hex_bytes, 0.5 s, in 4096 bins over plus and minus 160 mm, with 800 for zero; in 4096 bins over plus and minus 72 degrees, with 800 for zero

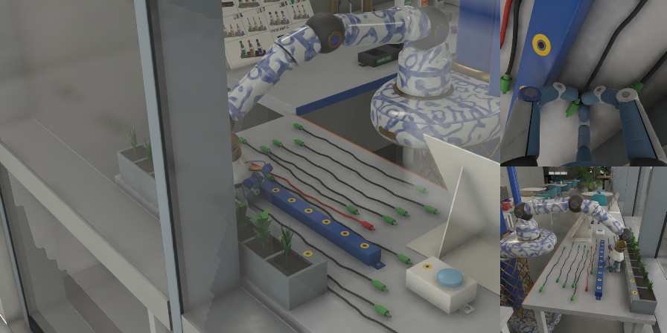R -63 1014 1715, 19 97 14, -78 23 -58, 10, tips 0 -17 133, 5 2 130, -13 9 129. Base. Camera 1013, -2 47 88, 100 5 0

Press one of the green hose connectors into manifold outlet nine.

800800800800800800F008008008007C07E0805800800800800800800
